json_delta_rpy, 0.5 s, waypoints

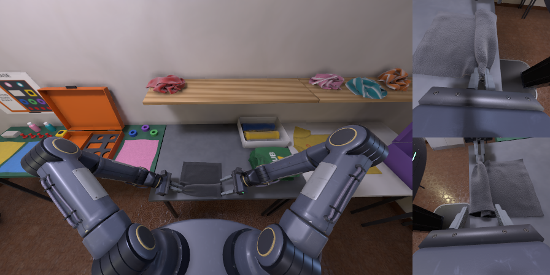R 342 -90 64, 0 76 -66, 100 0 0, 62. L 350 148 22, -1 -75 -66, -100 1 0, 11. Base. Head 0 48. Camera 51 0 774, 67 0 -74, 0 -100 0

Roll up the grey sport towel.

{"right": {"position": {"x": 10.8, "y": 11.4, "z": -10.4}, "rotation": {"roll": 0.0, "pitch": 0.2, "yaw": -0.3}, "grip": 0.59}, "left": {"position": {"x": 0.5, "y": 0.4, "z": -1.4}, "rotation": {"roll": 0.2, "pitch": 0.0, "yaw": 0.1}, "grip": 0.05}, "base": {"forward": 0.1, "left": 0.0, "turn_left": 0.0}, "head": {"pan": 0.1, "tilt": 0.0}}
